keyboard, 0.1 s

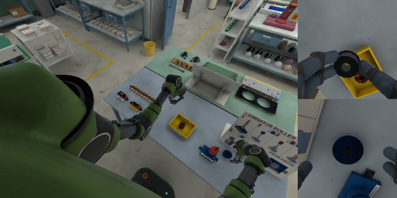R 566 895 195, 0 100 0, -18 0 -98, 99, tips 0 -59 146, 12 57 147, -12 58 147. L 197 765 533, -9 100 -2, 98 9 20, 25, tips 0 22 145, 12 -20 146, -12 -21 146. Base. Camera 1826, 0 81 59, 100 0 0

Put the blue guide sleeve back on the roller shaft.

R> f7 x2 thumb 0 4 0 index 0 -4 0 middle 0 -4 0 L> x15
